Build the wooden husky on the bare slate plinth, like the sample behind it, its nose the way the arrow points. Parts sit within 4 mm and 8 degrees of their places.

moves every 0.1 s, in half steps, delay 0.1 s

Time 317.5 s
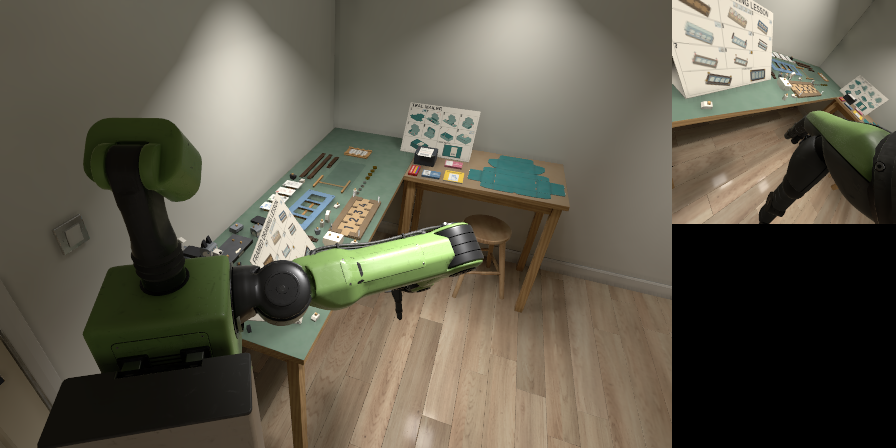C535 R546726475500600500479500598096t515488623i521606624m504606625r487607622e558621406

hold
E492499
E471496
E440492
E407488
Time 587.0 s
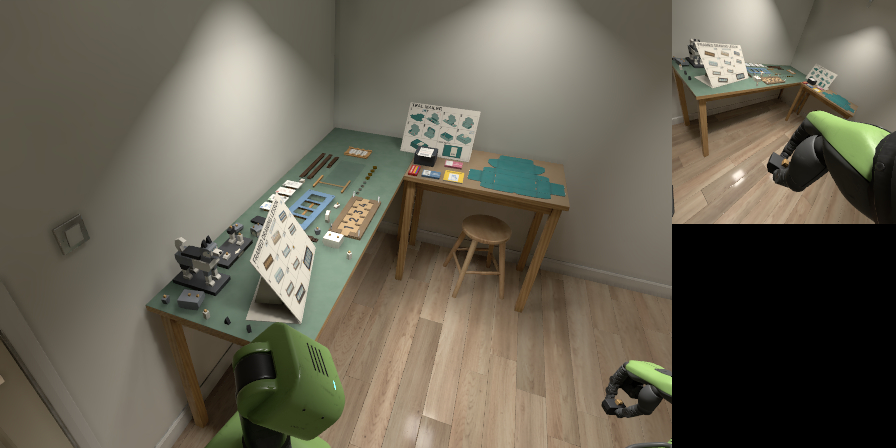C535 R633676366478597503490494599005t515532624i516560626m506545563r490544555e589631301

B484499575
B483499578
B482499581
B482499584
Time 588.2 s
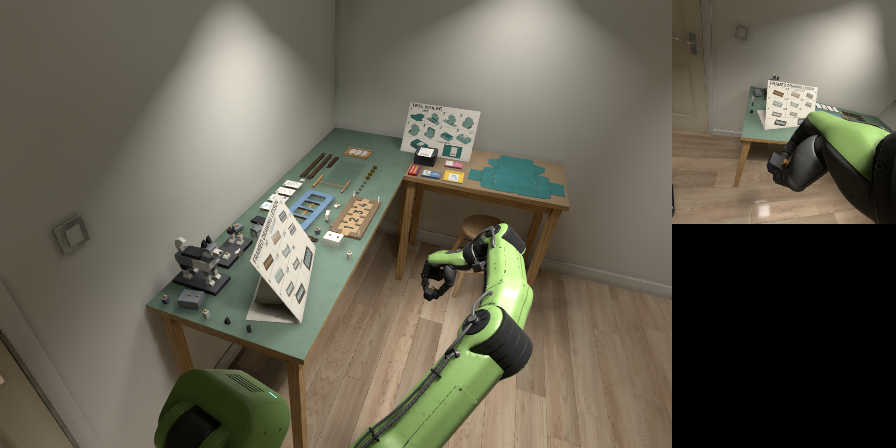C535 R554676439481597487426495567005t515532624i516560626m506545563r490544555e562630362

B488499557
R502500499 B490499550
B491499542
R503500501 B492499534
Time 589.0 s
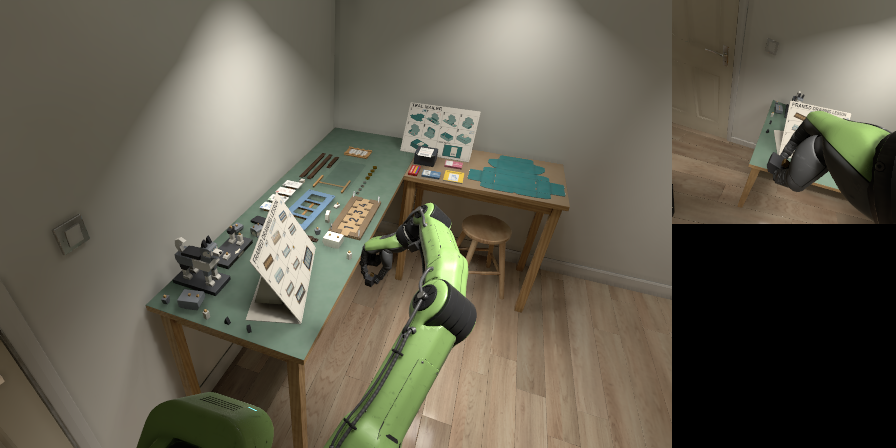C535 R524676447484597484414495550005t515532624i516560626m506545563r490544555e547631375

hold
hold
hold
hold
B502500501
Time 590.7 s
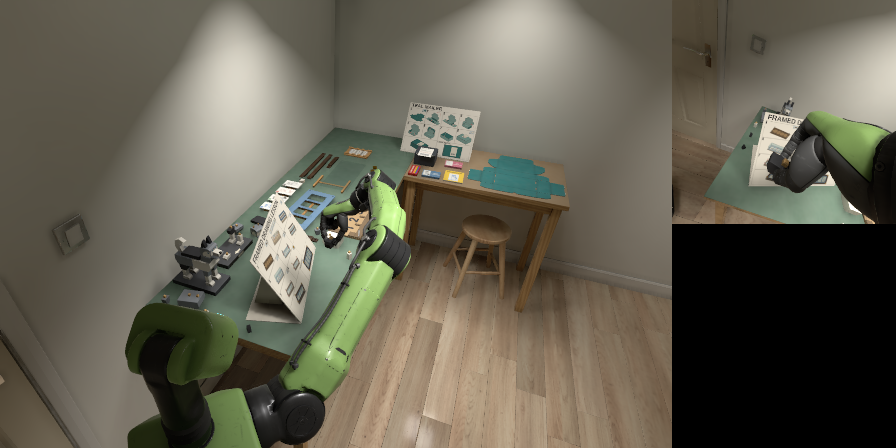C535 R494676490485597483410494544005t515532624i516560626m506545563r490544555e523631419

B573501517
B574501518
B574501518
B573501518
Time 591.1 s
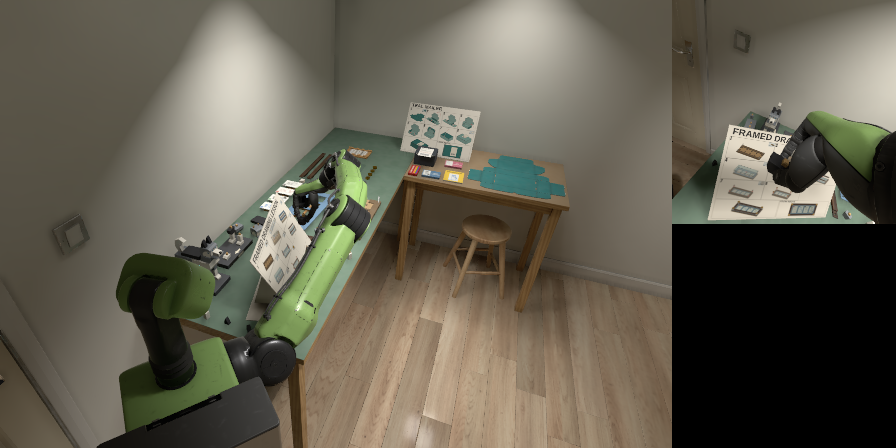C535 R471676519486597482408494540005t515532624i516560626m506545563r490544555e504631449

B573501517
B572501517
B569501517
B566501516
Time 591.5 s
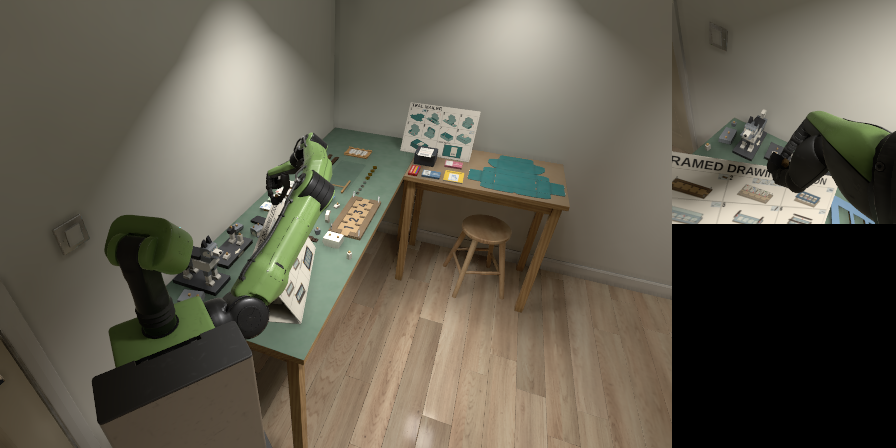C535 R443676550487597481406494534005t515532624i516560626m506545563r490544555e477631486

B561501515
B557501513
B553501512
B547501510
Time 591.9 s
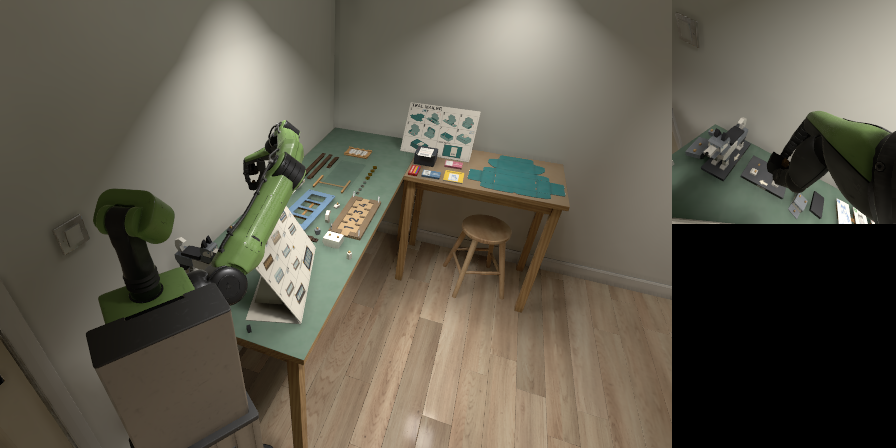C535 R421676572488597481405495530005t515532624i516560626m506545563r490544555e459631508

B541501509
B534501507
B527501505
B520500504
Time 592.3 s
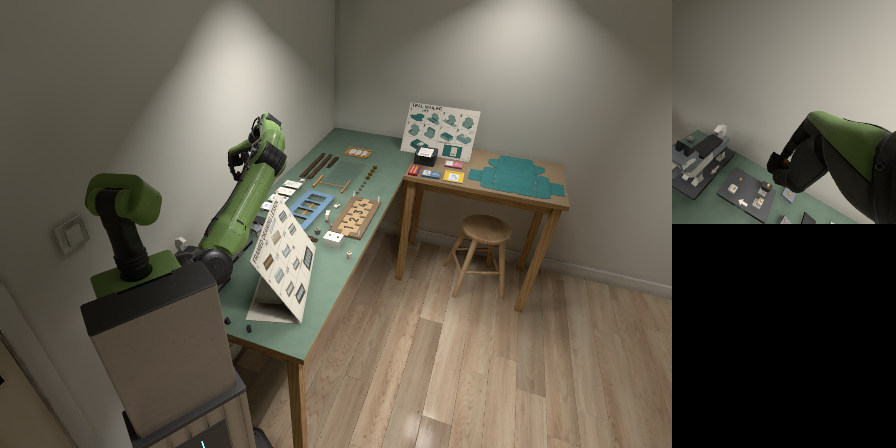C535 R408677585489597480404495528005t515532624i516560626m506545563r490544555e449631520

Rt501510497 B513500502
hold
hold
hold
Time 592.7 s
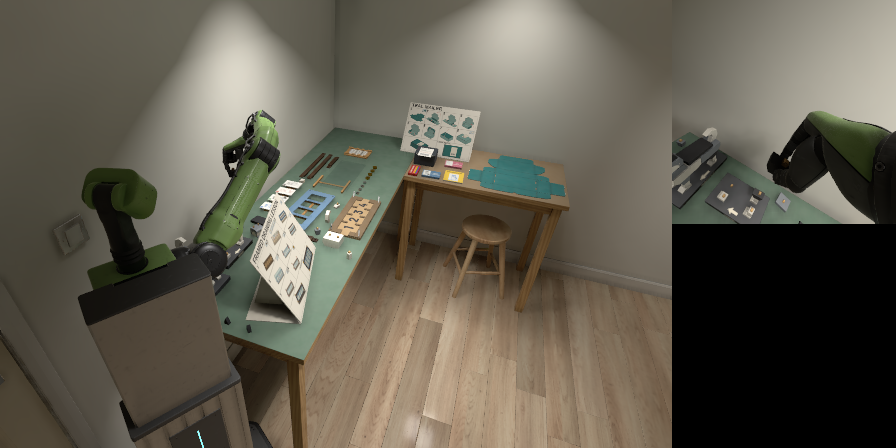C535 R403677590489597480404495527005t515531624i516559626m506545563r490544555e444631525

R500502498 B500500500
R498514502e500514500
R498526502e500526500
R500526500e500528500
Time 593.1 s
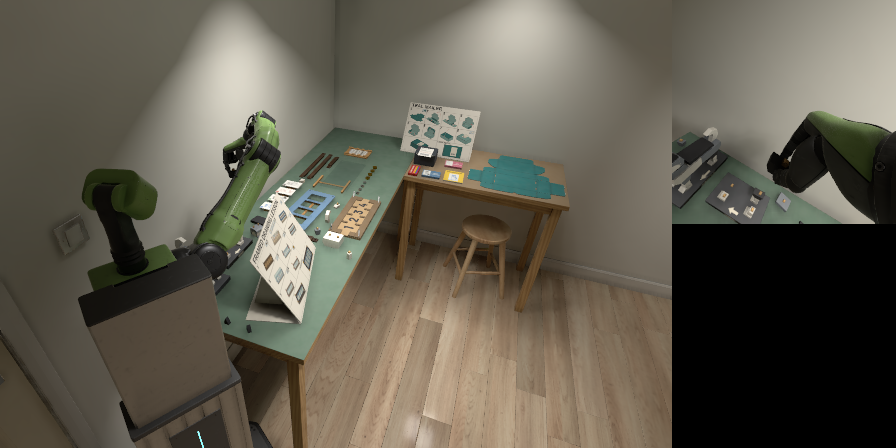C535 R403677589489597480404494527005t515531624i516559626m506545563r490544555e444632525

R500512498e500514500
hold
hold
hold
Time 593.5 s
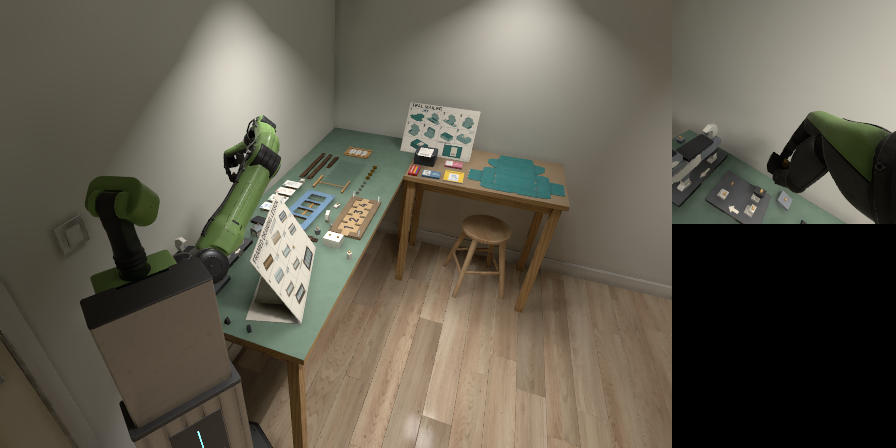C535 R403681589489597480404494527005t515531624i516559626m506545563r490544555e444635525

hold
R498524506
R493550510502502500500
R489576515504502500500
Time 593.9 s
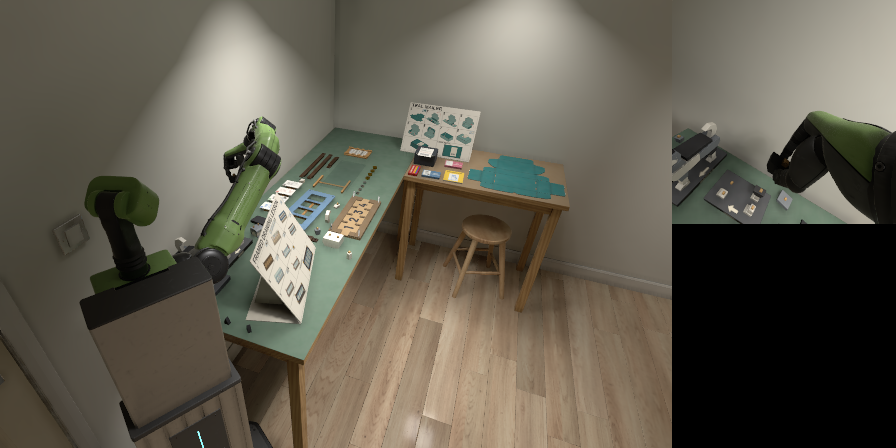C535 R403684590489598481404495527005t515531624i516559626m506545563r490544555e444636525

R489590515506502500500
R491598512506504500500
R492600508508504498500
R494600504508504498500
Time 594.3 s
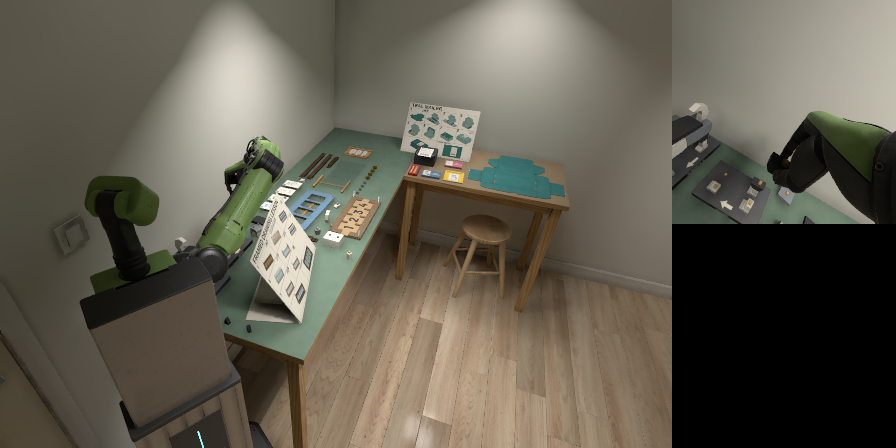C535 R401703593489598485405494529005t515531624i516559626m506545563r490544555e446641528

R496598498508504496500
R498600492506504496500
R499594490506504496500
R501572490506504496500
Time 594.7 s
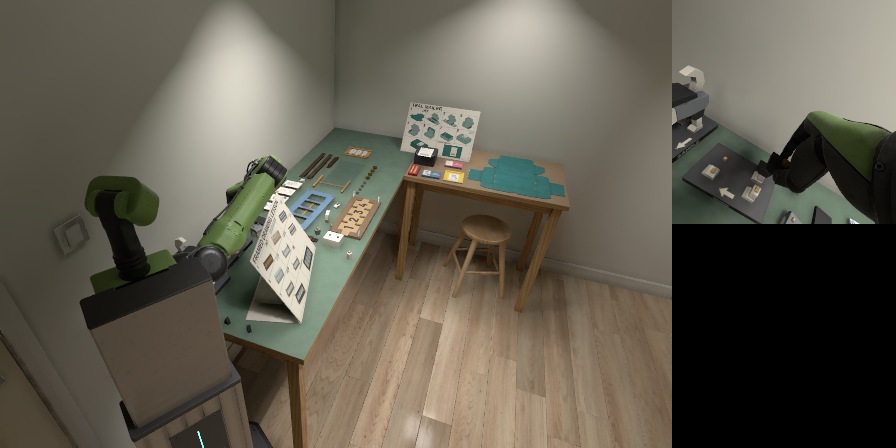C535 R400725592492599490405495532005t515531624i516559626m506545563r490544555e448647530

R502548492
R500524496
R500508498502500500500
hold
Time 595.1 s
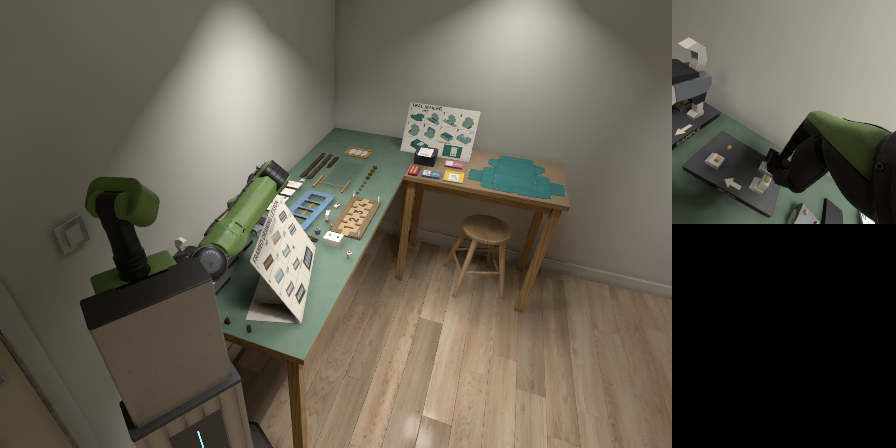C535 R400734591493599492406496533005t515531624i516559626m506545563r490544555e449652531

hold
R498514498504498496500
R498528500508496494500
R498536498508500494500
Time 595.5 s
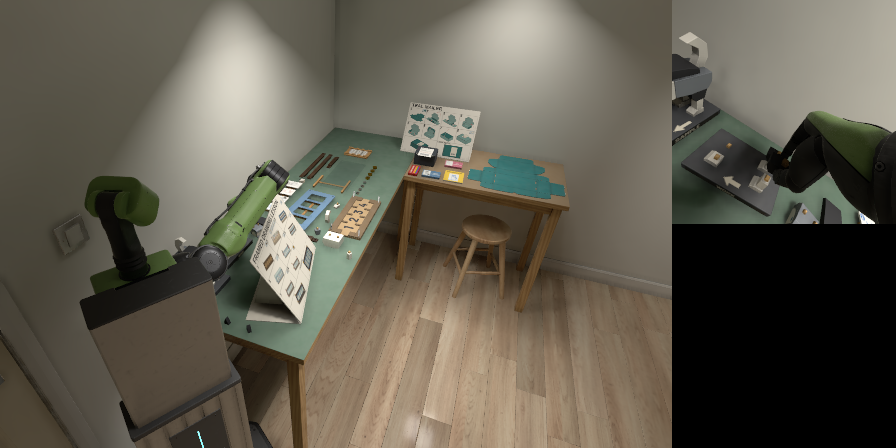C535 R400736591495600495405497532005t515531624i516559626m506545563r490544555e449651531

R498536498506506496500
R498524498
R498512498502504498500
R498506500
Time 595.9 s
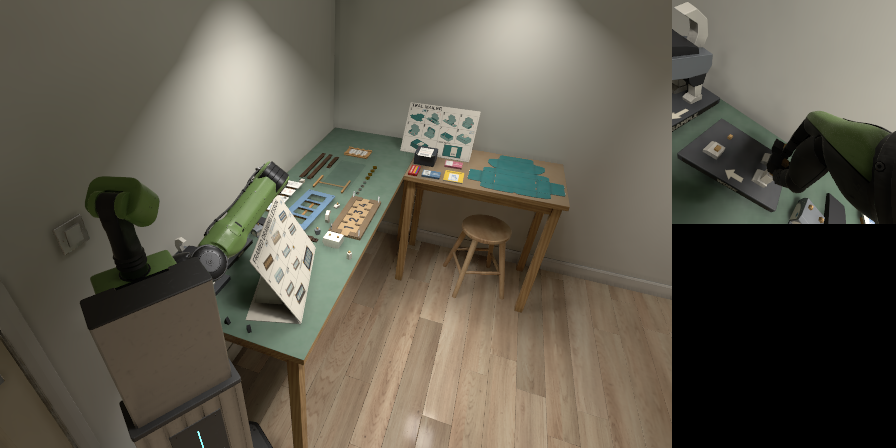C535 R400742591498600498406498535005t515531624i516559626m506545563r490544555e449653532

R500504500t500510498i502487496
R500504498
R500504500500502500500
R498506500
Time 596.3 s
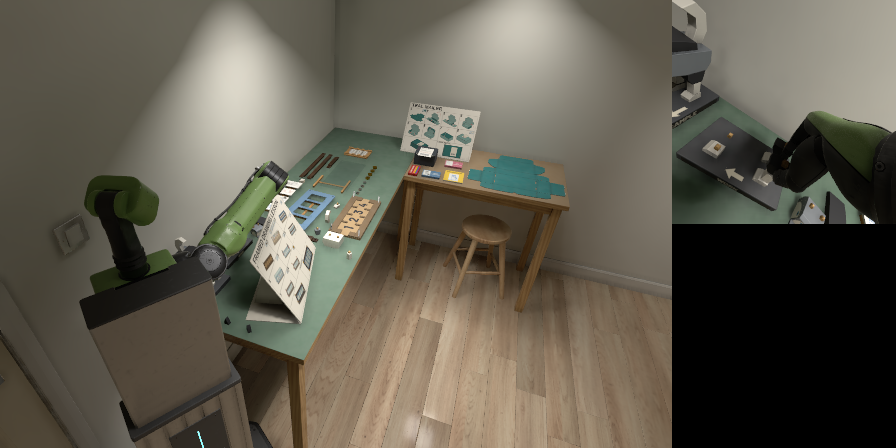C535 R400743591498600499407499536006t514530624i516558626m506545563r490544555e449653532

R498508500502502500500t501512496i502489496
hold
hold
hold
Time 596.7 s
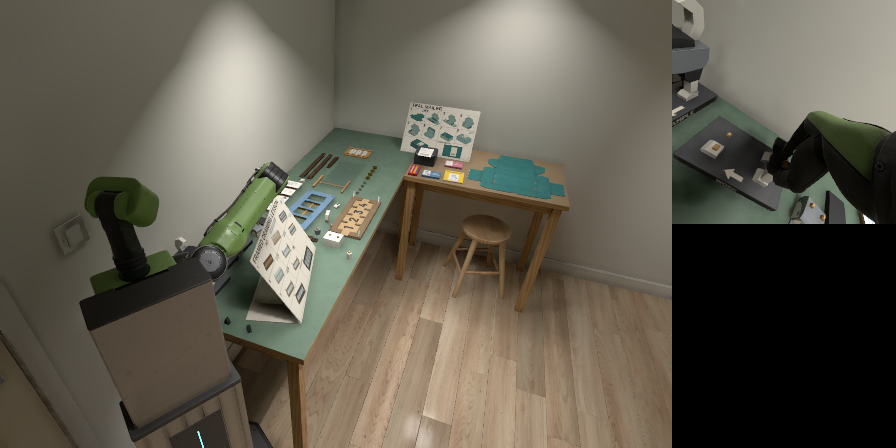C535 R400743591498600500407498536006t514530624i516558625m506545563r490544555e449653532

hold
R500496498498496500500
R500490498498492500500
R500490500
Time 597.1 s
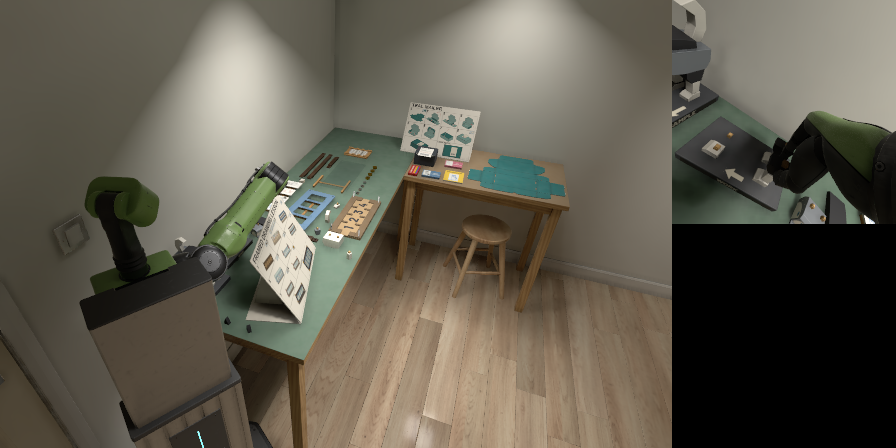C535 R400743591498600499406499535006t514530624i516558625m506545563r490544555e449653532

R500494500
Rt502512497
hold
hold
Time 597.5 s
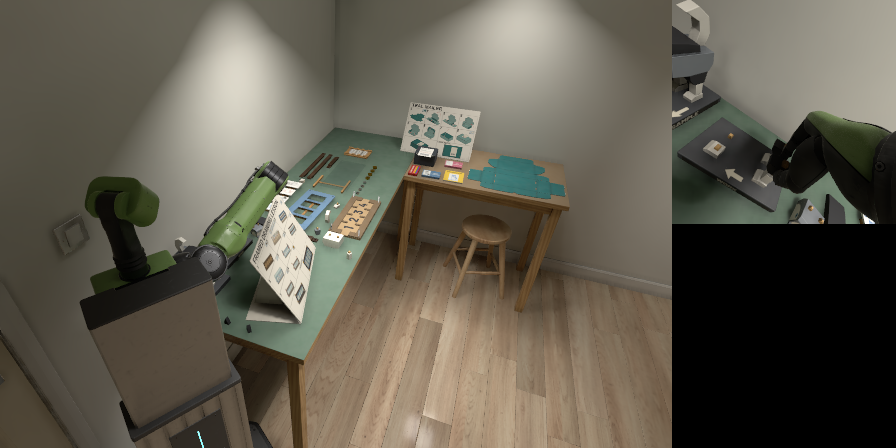C535 R400742591498600499406499533006t514530624i516558625m506545563r490544555e448653532

hold
hold
R500498500
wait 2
R500500500
hold
R500502500500502500500
R500502500500506500500t503512497i501490497
R500504500500506500500
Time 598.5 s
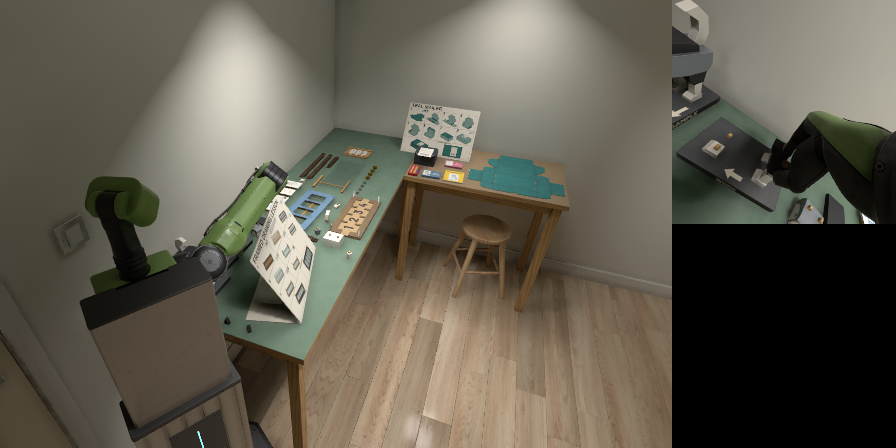C535 R400742591498600499406499534006t514530624i516558625m506545563r490544555e448653532

R498504500500504500500
R498506500
R498504500
R500504500502502500500
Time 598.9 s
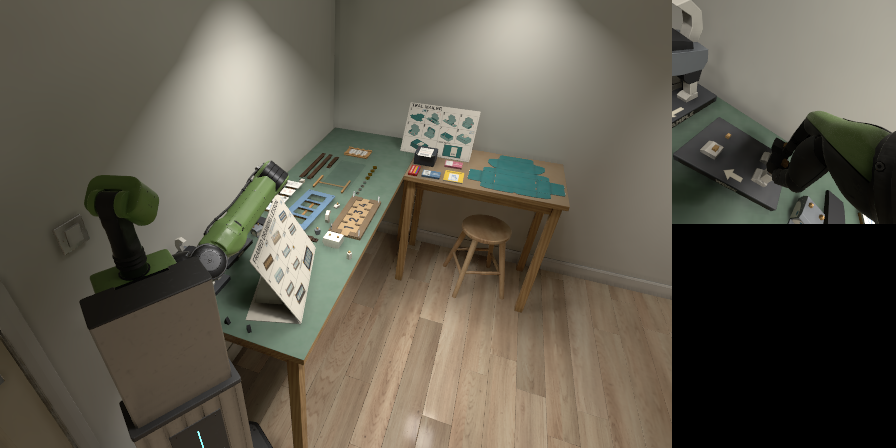C535 R400743591498600499407499537006t516531624i516559626m506545563r490544555e448653532

R500506500
R500508498
hold
hold
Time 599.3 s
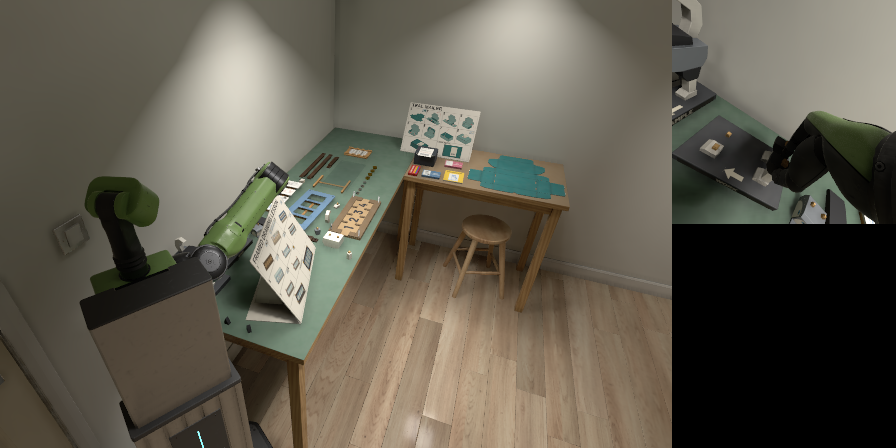C535 R400744591498600500407499538006t516531624i516559626m506545563r490544555e449654532

hold
R500502498
R500504498502500498500
R500506500t500511497i502488496
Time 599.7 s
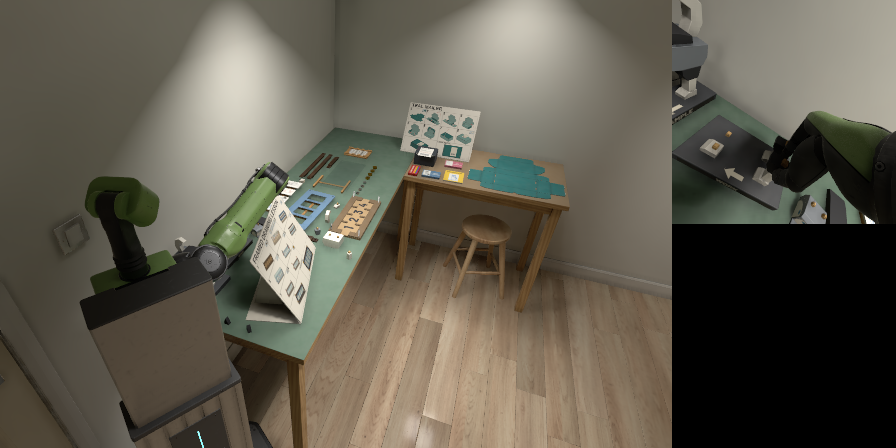C535 R400745591499600500407499538006t516531624i516559626m506545563r490544555e449654532

R498504500
hold
hold
hold
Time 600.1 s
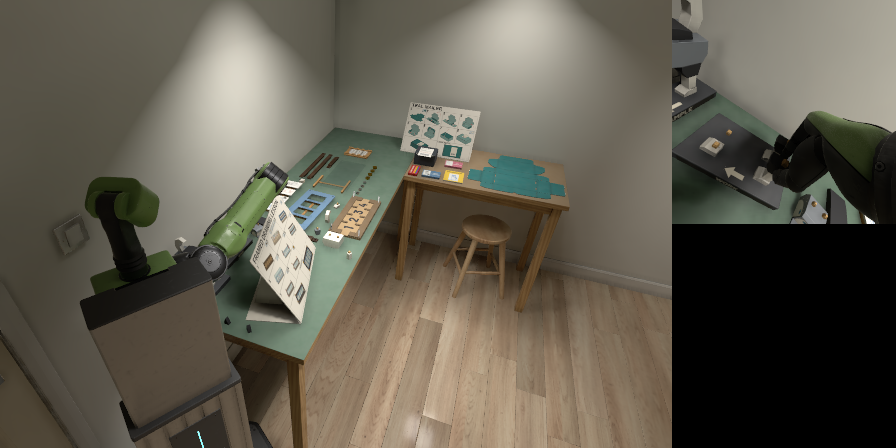C535 R400745591499600501407499538006t515531624i516559626m506545563r490544555e448654532

hold
hold
Rt500506499i501494498
Rt501500500i500499500
Rt500499500i500502500
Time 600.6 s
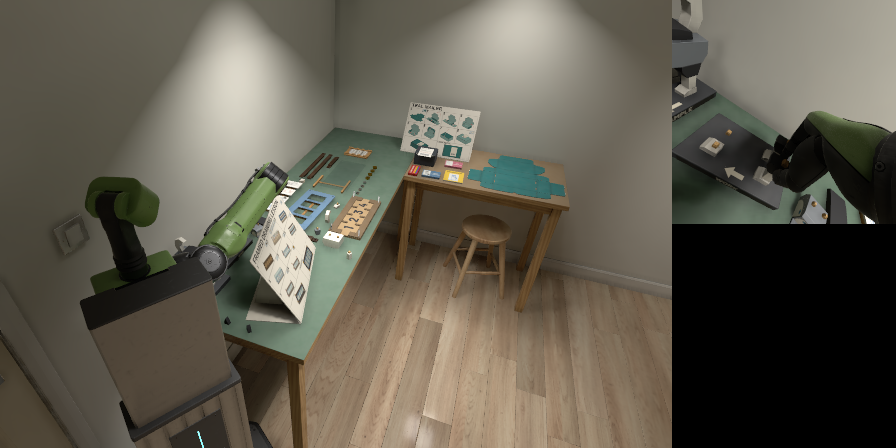C535 R400745591499600501407499538006t515530624i516559626m506545563r490544555e448654532

Rt500498500i500503500
Rt500497500i500504500
Rt500497500i499503500
Rt500499500i499504500m500499503r500499503
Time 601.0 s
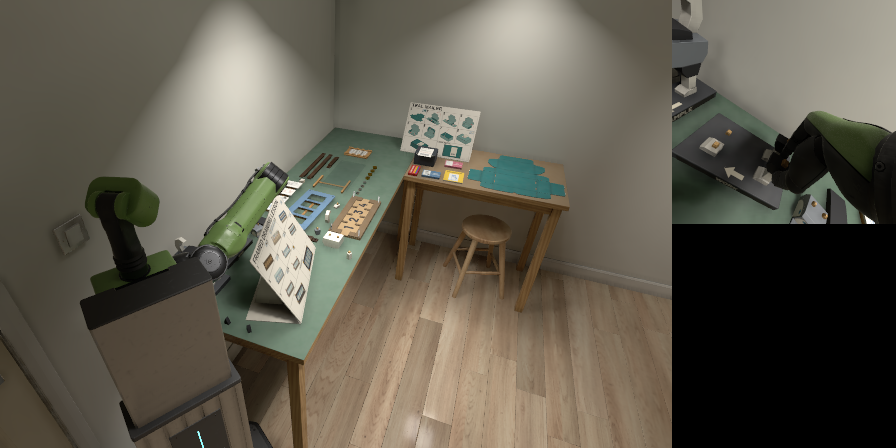C535 R400745591499600501407499538011t515528624i516563626m506545563r490544555e448654532

Rt500501500m500500504r500499505
Rt500501500m500498506r500499505
Rm500500506r500499505
R500496500r500499505
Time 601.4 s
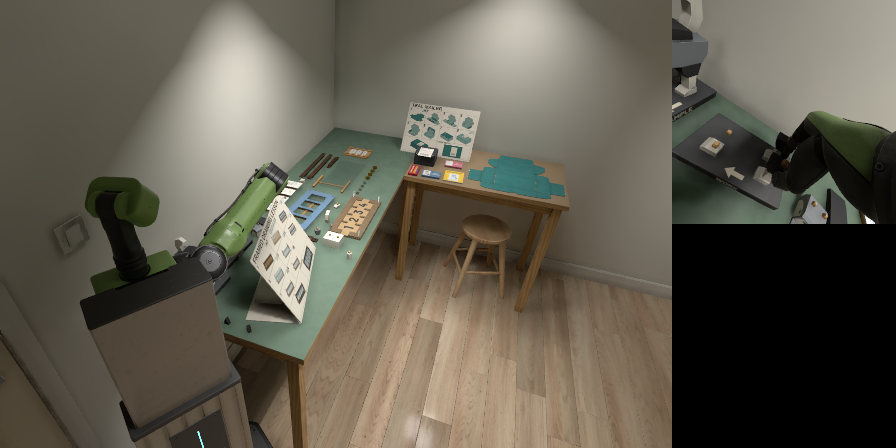C535 R400745591499600501407499538012t515528624i515566626m507543569r490542561e448654532

R500490500500498500500m500501504r500499504
R500480500498494502500r500498503
R502470500496492504500m500500502r500499502
R502468502496490504500m500500502
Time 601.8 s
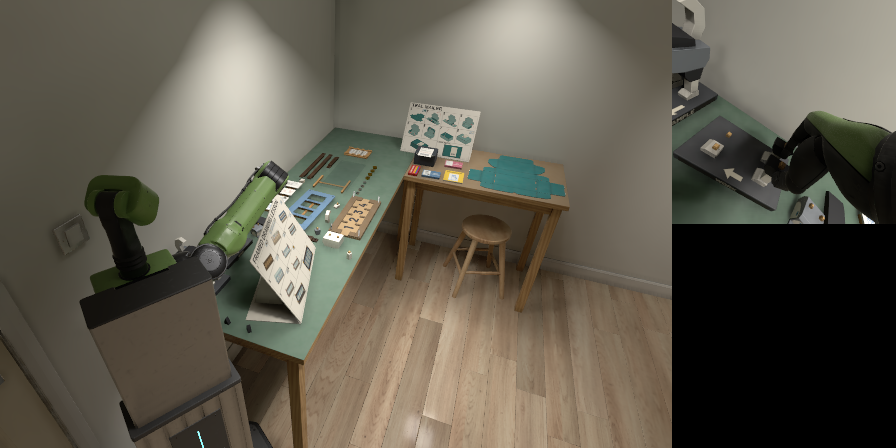C535 R400742591498600500406499535012t515528624i515566626m507544572r490540565e448653532

R500466502496490504500
R498472502
R500486500498498502500
hold
